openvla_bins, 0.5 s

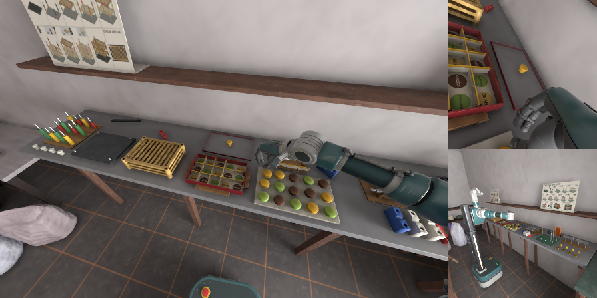R 160 58 617, -5 65 76, -50 -67 55, 12, tips 15 33 124, 24 61 125, 7 61 125, -10 40 66, -21 39 59. Base. Head 9 46. Camera 543, 0 -70 -72

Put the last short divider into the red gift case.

180 124 132 127 180 178 33 128 128 128 128 128 128 128 128 128 128 128 128 128 128 128 128 128 128 128 128
